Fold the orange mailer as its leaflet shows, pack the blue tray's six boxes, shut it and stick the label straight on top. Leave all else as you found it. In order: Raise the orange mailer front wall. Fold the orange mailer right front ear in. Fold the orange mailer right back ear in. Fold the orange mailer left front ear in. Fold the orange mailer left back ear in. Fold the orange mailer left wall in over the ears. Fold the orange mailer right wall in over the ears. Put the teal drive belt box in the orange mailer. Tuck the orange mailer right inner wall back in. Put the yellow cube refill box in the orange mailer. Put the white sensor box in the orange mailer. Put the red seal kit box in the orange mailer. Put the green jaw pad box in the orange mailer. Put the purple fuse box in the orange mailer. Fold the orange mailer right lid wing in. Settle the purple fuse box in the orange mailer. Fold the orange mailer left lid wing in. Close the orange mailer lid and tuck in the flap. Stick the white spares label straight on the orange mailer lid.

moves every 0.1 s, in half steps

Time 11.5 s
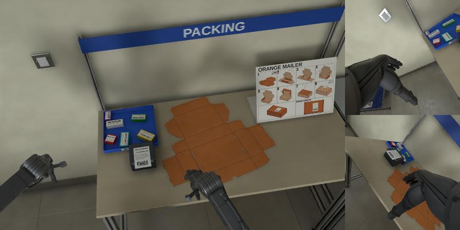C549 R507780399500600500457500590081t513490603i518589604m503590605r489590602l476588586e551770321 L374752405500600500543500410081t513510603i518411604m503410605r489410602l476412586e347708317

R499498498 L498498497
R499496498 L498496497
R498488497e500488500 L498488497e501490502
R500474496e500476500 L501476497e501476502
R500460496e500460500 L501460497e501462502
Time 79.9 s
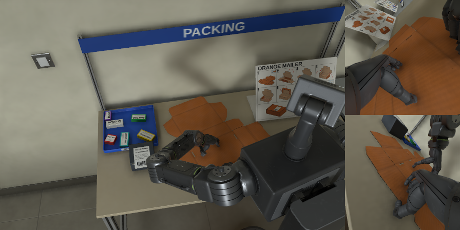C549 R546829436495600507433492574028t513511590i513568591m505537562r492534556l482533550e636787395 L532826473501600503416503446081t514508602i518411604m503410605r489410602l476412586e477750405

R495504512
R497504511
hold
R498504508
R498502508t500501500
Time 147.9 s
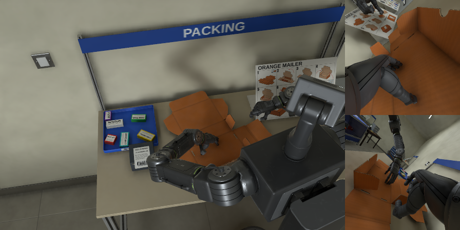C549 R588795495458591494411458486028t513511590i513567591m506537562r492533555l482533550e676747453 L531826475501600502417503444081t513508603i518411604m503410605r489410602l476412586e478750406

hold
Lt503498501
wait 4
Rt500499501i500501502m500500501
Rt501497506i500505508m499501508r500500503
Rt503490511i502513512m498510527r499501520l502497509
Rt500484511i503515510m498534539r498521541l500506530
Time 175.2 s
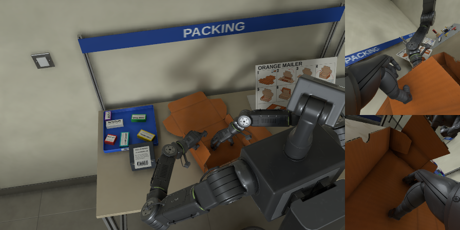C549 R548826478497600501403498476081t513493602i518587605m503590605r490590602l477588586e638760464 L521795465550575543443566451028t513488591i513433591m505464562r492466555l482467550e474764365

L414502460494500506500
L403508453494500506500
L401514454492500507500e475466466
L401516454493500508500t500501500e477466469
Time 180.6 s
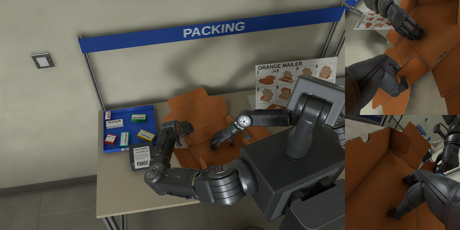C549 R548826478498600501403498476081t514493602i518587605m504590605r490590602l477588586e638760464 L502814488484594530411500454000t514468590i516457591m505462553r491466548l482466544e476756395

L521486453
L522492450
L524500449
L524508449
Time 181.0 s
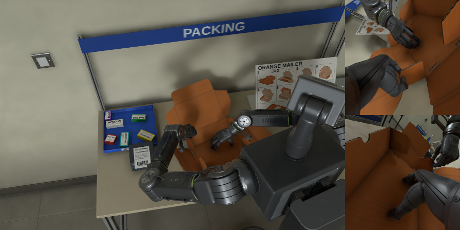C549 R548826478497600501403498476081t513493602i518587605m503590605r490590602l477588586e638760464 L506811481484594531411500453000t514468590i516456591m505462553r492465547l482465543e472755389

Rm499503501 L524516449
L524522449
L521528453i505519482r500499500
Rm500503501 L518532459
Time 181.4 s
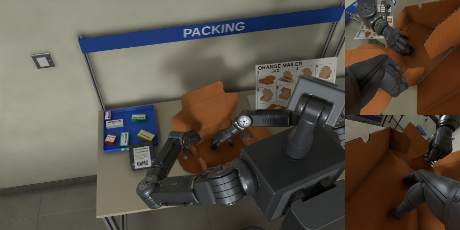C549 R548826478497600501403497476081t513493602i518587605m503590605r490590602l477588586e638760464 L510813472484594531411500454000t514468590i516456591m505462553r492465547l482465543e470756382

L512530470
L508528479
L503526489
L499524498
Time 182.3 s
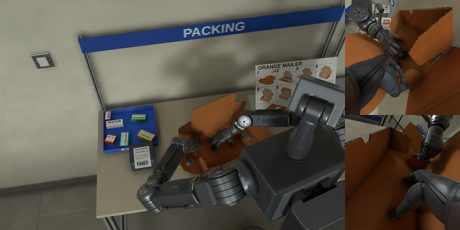C549 R548826478498600501403498476081t512493602i518587605m503591605r490590602l477588586e638760464 L512816468484594531411500454000t515468589i516456590m505462553r492464547l482465543e471758380

hold
Rm502502501
Rt502500500
Rm502501501
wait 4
Rt502500500m502500501
R502510496t502502501i500499500m502497501r500497500l500499501
R505494497m502496502
R507474496t502505503i500498501m502492502r500496500l500497502
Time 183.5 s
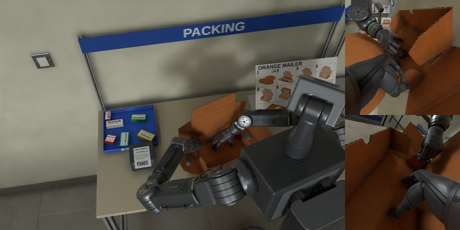C549 R549825477499600501403499476079t514495603i517584606m504589606r490587603l477587586e638760464 L512817468484594531411500454000t515468589i516456590m505462553r492464547l482465543e471758379

R508458498t500502502m502491501
R509448499t499502501i500499499m499497499r500497500
R508448498505498501500t498501500m499498499r500497500l500497501
R510448497514496504500t499503500i500497499m499497499r500496500l500496502
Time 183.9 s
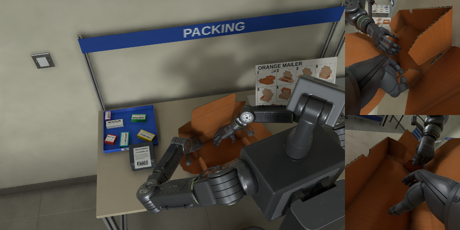C549 R550816477499600503403500475072t513498605i517582605m504582606r490583602l477583588e642757465 L512817468484594531411500454000t515468589i516456590m505462553r492464547l482465543e471758379

R510450494523494507500t499500500i501500500m499501500r500496500e536476509
R513450495528492509500t500511501i500495501m499498500r500494500l500496502
R516450495532492511500t500501500i500497500r500499500l500501500
R523454496532492511500t500502500i500496500m500496500r500496500l500497501
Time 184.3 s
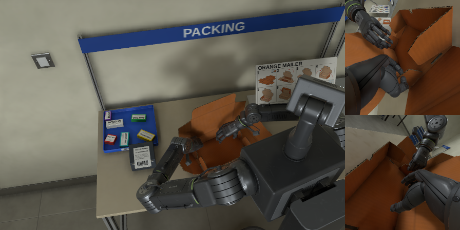C549 R553807477493598520404499471064t513503605i518578606m503580605r490579602l477580590e648753466 L512817468485594531411500454000t515468589i516456590m505462553r492464547l482465543e471758379

R530462496532492511500t500500499i500497500m500495500r500496500l500496502
R538472498532492511500i500496500m500495500l500495502
R545480502532492511500t500503500i500496500m500495500r500496500l500497501
R550488503532492511500t500504500i500496500m500495500r500496500l500495500
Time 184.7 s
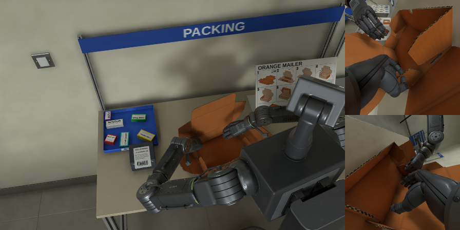C549 R560802477485591539406498466057t513504605i518573606m503574605r490573602l477574592e659751464 L512817468485594531411500454000t515468589i516456590m505462553r492464547l482465543e471758379

R553492504534490510500t500504500i500496500m500495500r500496500
R553496504534490510500t500504500i500496500m500495500r500495500l500497499
R553500504534492510500t500504500i500496500m500495500r500495500l500497500
R549510504529494511500t500504500i500495500m500495500r500495500l500495500
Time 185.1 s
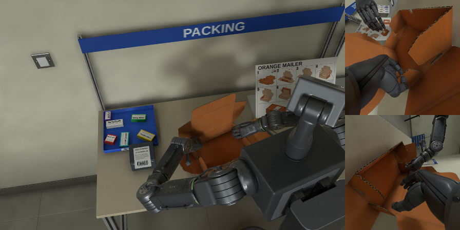C549 R569800478476580556408500461046t513509605i518568606m503568606r490567602l477568592e670748458 L512817468485594531411500454000t515468589i516456590m505462553r492464547l482465543e471758379

R544522504518496508500t500504500i500495500m500495500r500495500
R533536504t500504500i500495500m500495500r500495500l500496500
R518546503503498501500t500504500i500494500m500495500r500496500l500497500
R505552501t500504500i500494500m500494500r500495500l500495500
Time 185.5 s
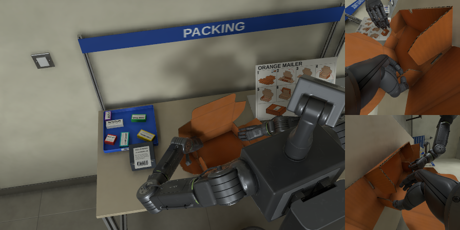C549 R574806479473575560409499459035t513514605i518561606m503561606r490562602l477563592e676747453 L512817468484594531411500454000t515468589i516456590m505462553r492464547l482465543e471758379

R500554500t500505500i500495500
R500554500t500505500i500496500m500496500r500496500l500497500
R500554500t500505500
R494550510t500504499i500497499m500498499l500499500
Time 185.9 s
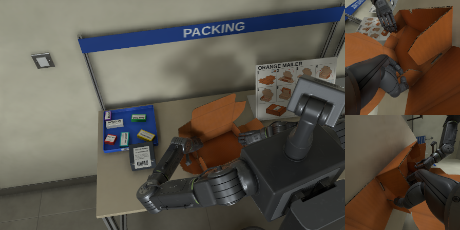C549 R575816479473575560409500459024t513520605i518557606m503557605r490557602l477559592e674752451 L512817468484594531411500454000t515468589i516456590m505462553r492464547l482465543e471758379

R481544532t500512497i500494498m500497499
R474538550t500502500i500501500m500501500
R470532559
R475526552i500503501m500501500r500498500l500497500
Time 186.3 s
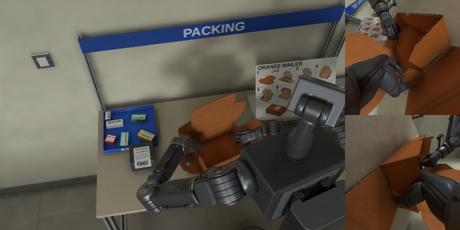C549 R570822487473576560409500459021t513523604i518556605m503557605r490557602l477559592e667754455 L512817468484594531411500454000t515468589i516456590m505462553r492464547l482465543e471758379

R480520542t500506498i500496499m500497499
R486514527t502520493i500489497m500493498
R493508516t503530486i499483494m500491497r499497500l500497500
Rt503526488r499495500l500496500
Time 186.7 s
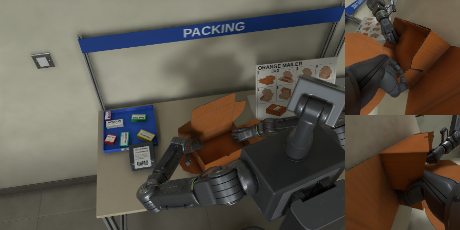C549 R569824491473576559409500459000t514537600i517547603m503549603r489554603l477555592e662754459 L512817468484594531411500454000t515468589i516456590m505462553r492464547l482465543e471758380

Rt498488504i500507503m500504502r500500499l500501500
Rt499492503i501504501m500504502r500496500l500496500
Rt501509497i500495498m500498500
Rt504529484i500483493m501490496r500495500l500495500
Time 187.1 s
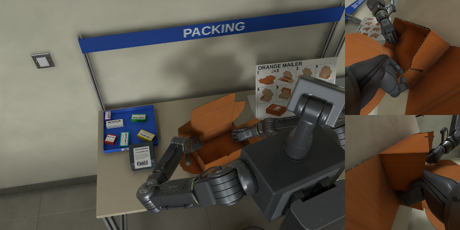C549 R568824492473576559409500459000t514536601i517548603m503550604r489549603l476551592e662753459 L512817468484594531411500454000t515468589i516456590m505462553r492464547l482465543e471758380

Rt504531481i499482493m501489496
Rt504527483i499483492r500498500l501498500
Ri496483492r500498500l501498500
R500508500t503528482i495482491m500492497r500497500l500498500
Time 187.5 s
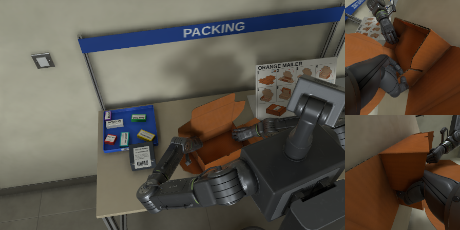C549 R568824492473576559409500459000t514538601i517547604m504547604r489548603l477548592e662753459 L512817468484594531411500454000t515468589i516456590m505462553r492464547l482465543e471758380

R497512502i499481491r501493497l500498500
R498516504t504528481m500491496r501493497l500498500
hold
hold
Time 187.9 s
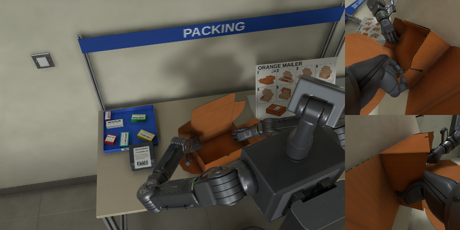C549 R568825492473576559409500459000t513537601i518546604m503547604r489546602l477547592e662753460 L512817468484594531411500454000t515468589i516456590m505462553r492464547l482465543e471758380

Rl501497499
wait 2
L499510498
L499506498t502484490i503515489
Lt501494497i501506497
Lt500501500i500499500
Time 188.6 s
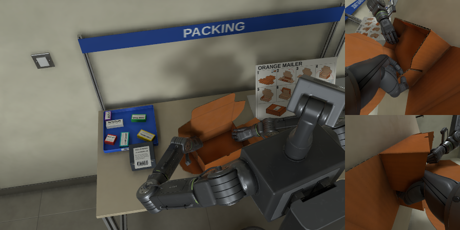C549 R568825492473576559409500459000t513537601i518546604m503546603r489546602l477546592e662753460 L512817468484594530411500454000t515468589i516456591m505462553r492464547l482465543e471758380

R500516504 Lt500502500
L500504500t500503500i499498500
Lt500503500i500498500
Lt500506500i499493500m500500501r500501501l500500501
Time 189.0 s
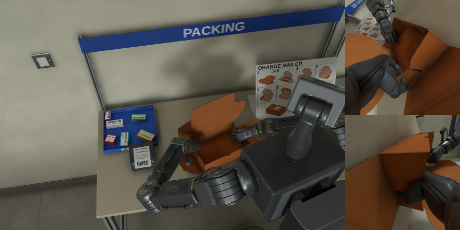C549 R568825492473576559409500459000t514537601i518546604m503546603r489546602l477546592e662753460 L512817468484594530411500454001t514471589i516453591m505462553r492464547l482465543e471758380

L499500503t500505501i499491500m500501505r500501504l500501503
Lm500502506r500501503
Lt500501501m500501506r500501506l501501504
L500492500t500503501i500497501m500500505r500501504l500500503
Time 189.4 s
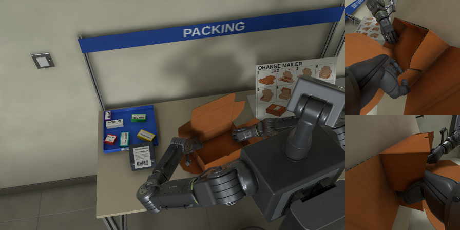C549 R568825492473576559409500459000t514537601i518546604m503546603r489546602l477546592e662753460 L512817468484594530411500454008t514476590i515445591m505464559r492466553l482466547e471758380

L499450498r500501504
L497404490t499503500i499497500r500500502l500500501
L486384464501498490500t499504500i499497500l501501502
L471396434501496478500
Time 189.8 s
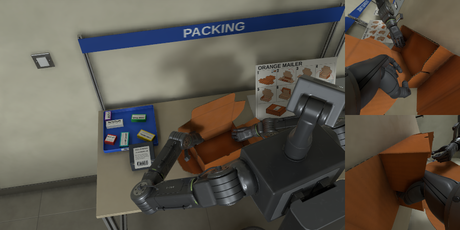C549 R568825492473576559409499459000t514537601i518547604m503546603r489546602l477546592e662753460 L510802464487594531412503453015t514480590i514441591m505464562r492466555l482467550e466753377

L439428415500494461500t500505500i500496500
L408460415500492449500t500503500i500497500
L384484424501488442500t499505500i499495500
L371500434501486439500t500502500i500497500
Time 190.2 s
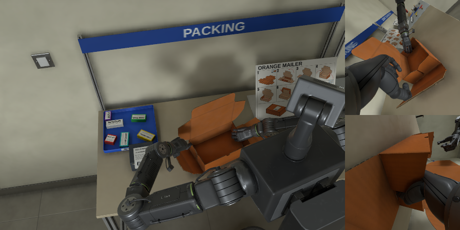C549 R568825492473576559409500459000t513537601i518547604m503546603r489546602l477546592e662753460 L496795449513594531419528449022t513485590i514437591m505464562r492466556l482467550e459741358

L368514440503486438500t499505500i499495500
L374524446503488442500m500500501
L412522464505492460500t500503500
L455512482502494480500
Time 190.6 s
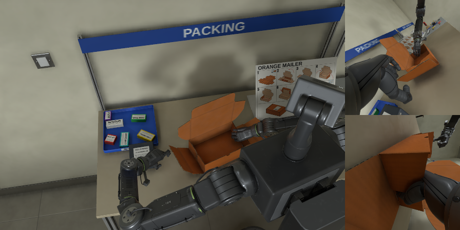C549 R568825492473576559409500459000t513537601i518547604m503546603r489546602l477546592e662753460 L477797441539585534435552445028t513489590i513433591m505464563r492466556l482467550e461743350

L487506498
L499502503
L501500502500500500500
L501500502
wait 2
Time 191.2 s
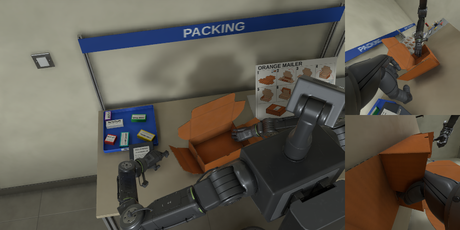C549 R568825492473576559409500459000t513537601i518547604m503546603r489546602l477546592e662753460 L476797441540585535436553445028t513489590i513433591m505464563r492466556l482467550e462744350

hold
hold
L502500503
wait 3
Lt500501501i500499501
Lt501504506i500494507m499499509r500501504l500500501
Lt502510512i502486513m499492527r499499521l501503511
Lt500517512i503484511m498468539r497477542l499492531
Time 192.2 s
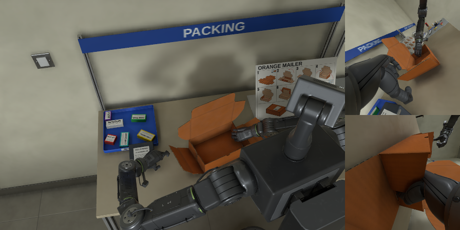C549 R568825492473576559409500459000t513537601i518547604m503546603r489546602l477546592e662753460 L477797441540585535436553445037t514493597i513424600m504463575r492468563l483469553e462744350

Lt500517506i504488505m499450531r498453541l495465538
Lt499510501i502496501m499456514r499447522l493448524
Lt499505499i502497499r500469504l495457505
Lr500486498l499480496
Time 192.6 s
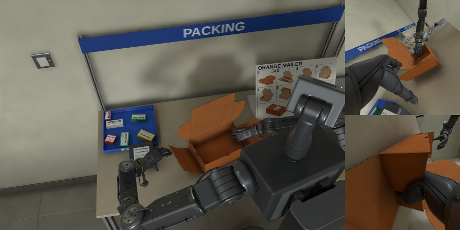C549 R568825492473576559409500459000t513537601i518547604m503546603r489546602l477546592e662753460 L477797441540585535436553445081t513510604i517413605m503413606r490416603l476421590e462744351

Lr500494499l500491495
L503516498t500496501i500501500m500501500r500499500l500497498
L509540488502500496500t500485504i500506502m500504501r500501500
L515566486504500495500t500496501i500501500m500504500r500504500l500501500
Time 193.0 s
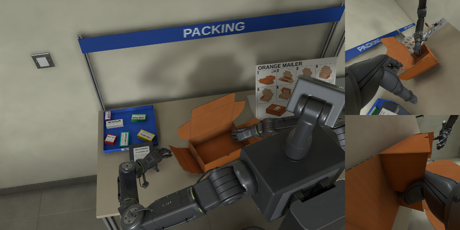C549 R568825492473576559409500459000t513537601i518547604m503546603r489546602l477546592e662753460 L477800440541584535436554445078t513506605i517417606m503412606r490412602l477416588e462746350

L519578493506500494500t500499500m500500499
L528562509504502495500t500492501i500501500m500501500r500503500
L545528522501504497500t500501500i500500499m500501500l499498499
L559496533500508500500t500499500i500501500r500502500l499498499
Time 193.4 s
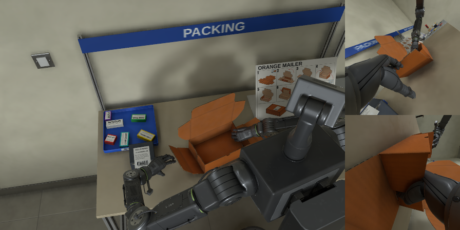C549 R568825492473576559409500459000t513537601i518547604m503546603r489546602l477546592e662753460 L482811440544582537438558447070t513499606i517418606m503414606r490416602l477419589e467754353

L565480536500508500500t500487501i500507501m500505500e498500517
L571472542500510500500t501472500i500515502m500508500
L580466546500512500500t502462495i500521501m500511500
L590466551500516500500t501479496i500512500m500507500r500501500l500499500
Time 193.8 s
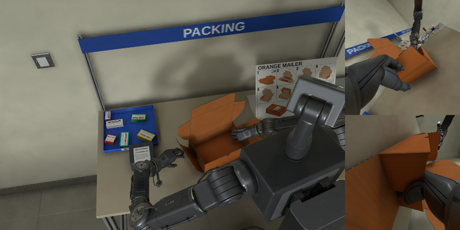C549 R568825492473576559409500459000t513537601i518547604m503546603r489546602l477546592e661753460 L494806447546582534434557451035t514476606i517432607m503423606r490417602l477419590e467754357

L593472552500516500500t499515499i500500498m500510500r500514500l500506502
L589488552500516500500t498525501i500492498m500505500r500509501l500508502
L584504548499514503500t499526501i500487499m500496500r500502500l500501501e515522558
L574520543495512507500t499504500i500500499m500503500r500507499l500507500
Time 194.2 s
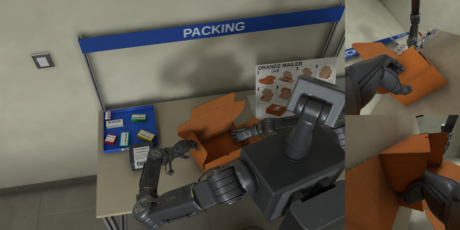C549 R568825492473576559409500459000t513537601i518547604m503546603r489546602l477546592e661753460 L510804456549582529430557457047t513490605i517431606m503430606r490426603l477425591e469758366

L563532537492512514500t500503500i500497500m500499500r500502499l500501500
L552540530488510523500t500503499i501494499m500498499r500498500l500498500
L540548521483506531500i501491500m500493500r500495500
L524552514482502533500t500500499i500499500m500496501r500499500l500501500
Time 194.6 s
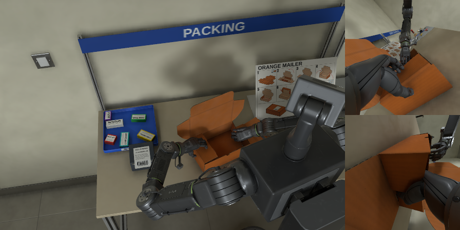C549 R567825492473576559409499459000t513538601i518547604m503546603r489546602l477545592e661753460 L519810461540589521421546459055t513494605i518426605m503427605r490426602l477424591e471760375

R504516502502502499500 L510550506483500531500t500498500i500503500r500502500l500501500
L501540502488500523500t501490500i500505500m500503500r500505500l500505500
Lm500503500r500505500l500504500
L501512502t500491500i500504501m500504500r500505500l500505500
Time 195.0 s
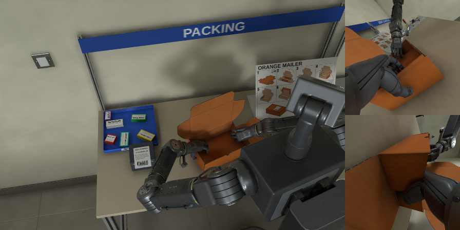C549 R567825492473576560409500459000t513538601i518547604m503546603r489546602l477545592e661754460 L520817461527595514415530456050t513491604i518429605m503428605r490430602l477429592e471758380

Li500504500r500501500l500503500
Lt500493500r500501500
Lm500502500r500501500
hold
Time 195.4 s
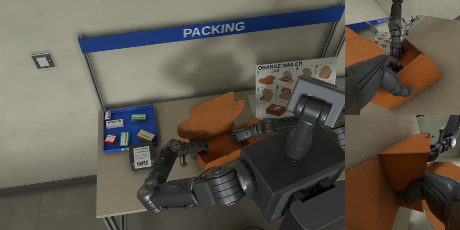C549 R567825492473576560409500459000t513538601i518547604m503546603r489546602l477545592e661754460 L520817461526596513415529456048t513491604i518431605m503430605r490431602l477432592e471758380

R505514504 L501506502500500500500
R505510504 L499508503
R505508504 L498512501
R505504504 L497514502499500503500
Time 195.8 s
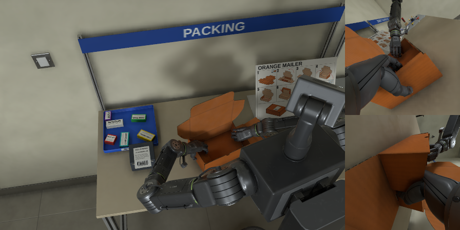C549 R567825492473576560409500459000t514538601i518547604m503546604r489546602l477545592e662754460 L519818461526596513415529456046t513489604i518431605m503430605r490432602l477432592e471759380

R504500502 L497514502r500501500
R504498502 L497514502t500493499i500504500m500504499r500502500l500503500
R503496501 L496510498t500493499i500506500m500505499r500501500l500504500
L495508496501500497500t500492499i500506500m500506500r500502500
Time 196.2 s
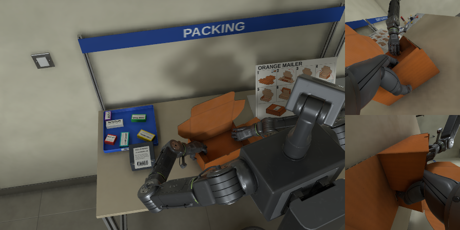C549 R568824492474576560409500459000t514538601i518547604m503546604r489545602l477545592e662753459 L518821461525596513415528455038t512484604i518434605m503433604r490433602l477435592e472759380

L494506494502500496500t500491499i499506500m500505500l500503500
L494506494504500495500t501490499i499507500m500505500r500502500l500503500
L494504494504500495500t501490499i500508499m500506499r500502500l500503500
L493504495503500494500t501490498i500509498m500507499r500502500l500504500
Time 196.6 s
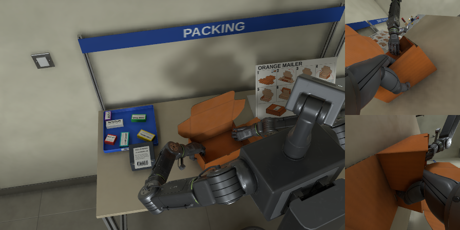C549 R568824492474576560409500459000t514538601i518547604m503546604r489545602l477545592e662753459 L517822461527595514415530456026t512477603i517439605m503438605r490435602l477438592e472760379

L493504495t501490498i500510498m500507499r500502499l500504500
L493504495502500496500t501489497i500511497m500508498r500503499l500501500
Lt501489497m500508498l500502500
L495502496502500496500t501488496i500511497m500508497
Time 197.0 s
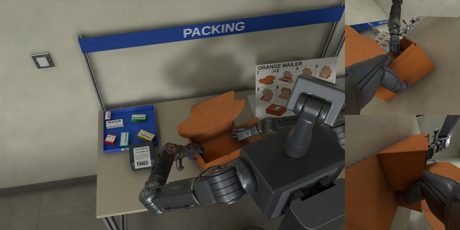C549 R568824492474576560409500459000t514538601i518547604m503547604r489545602l477545592e662753459 L516822460529594515416533457021t512474603i518441605m503440605r490438601l477439592e473761378

L495502496t501487496i499511497r500502500
Lt502486496i499512497m501508497
L496504498
L496510498t502484495i500514496m501509497r500502500l501503500
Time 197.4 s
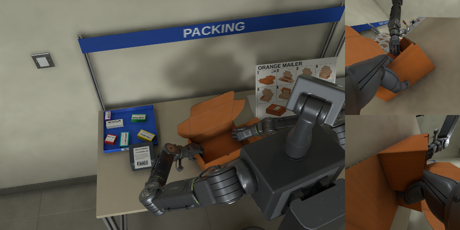C549 R568824492474576560409500459000t514538601i518547604m503547604r489546602l477545592e662753459 L516822460530594516416534457020t513474603i517442605m504441605r490439602l477439592e473761378

L495516496
L495522496t502482494i500514496m500510497r500502500l500503500
L495526496e507508505
R500502500 L495528496t503479492m500506498r500503500l500502500
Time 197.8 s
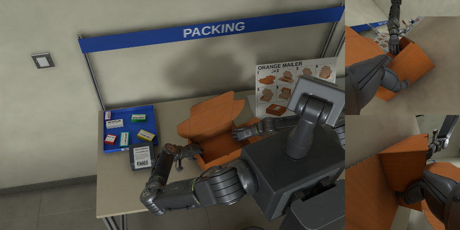C549 R568824492473576560409500459000t514538601i518547604m503547604r489546602l477546592e662753460 L516823460529594516415533458016t513472602i518444605m504444604r490441602l477439592e473761379

L495530496t503478491i499512496
L495532496497496495500t502481493i499510497r500502500l501502500
Lt501486495i499508498m500503499r500502500l501502500
Lt501490498i499505499m500502500
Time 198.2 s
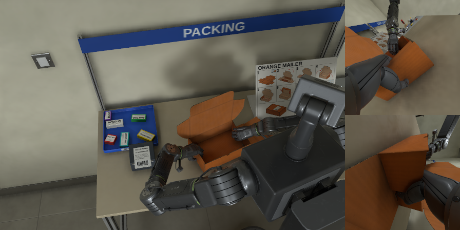C549 R568823492473575560409500459000t514538601i518547604m503547604r489546602l477546592e662753460 L515823460527595517415532459012t514470601i518446604m504445604r490443602l476435591e473761379

L498530497t500494499i499503499m500501500l501503501
Lt500496500i500502500m500500501l501503501
Lt501486495i500507498m500503499r500502500
Lt503473487i500515495m500507497r500504499
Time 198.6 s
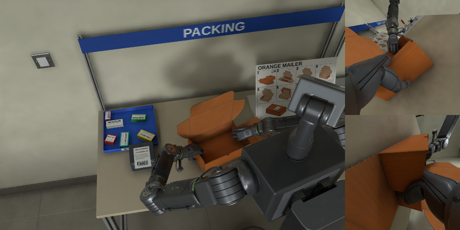C549 R568824492473576560409500459000t514538601i518547604m503547604r489546602l477546592e662753460 L515824460527595517415532459014t513472602i518446604m504445604r490444602l476433591e473761379

L497524495t504471486r500504499l501504501
L497514495t504470485i499515495m500507498r500504499
L497504495t504470484i499514494
L497496495t504469483m500505498r500503499l501505501
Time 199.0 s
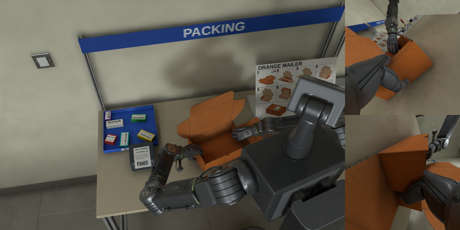C549 R568824492473576560409500459000t514538601i518547604m503547604r489546602l477546592e662753460 L515823460526595516414531459008t513470602i517450604m504449603r490447601l476431591e473761379

L497494495l501504501
Rm501491495r501494497l500499500 L498494497
Lt505469482
Ll500503500
